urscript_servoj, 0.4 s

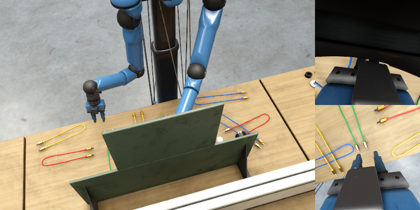R joints 59 -4 122 12 -107 -45, 294 -491 133, 26 -5 -96, -18 -98 0, 37. L joints -35 40 45 -14 -65 39, 636 -115 68, 40 -1 -92, 0 -100 0, 15. Torso joints 833. Base. Camera 1215 -311 1473, -57 10 -82, 24 97 -6
servoj([1.0366, -0.0741, 2.1307, 0.2107, -1.8742, -0.7768]) # right
rq_move(153) # right
servoj([-0.6121, 0.6917, 0.7785, -0.2480, -1.1392, 0.6769]) # left
rq_move(213) # left
set_torso([0.833])
set_base([0.000, 0.000, 0.0000])

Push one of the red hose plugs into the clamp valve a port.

servoj([-0.6117, 0.6969, 0.7692, -0.2500, -1.1338, 0.6788]) # left
rq_move(183) # left
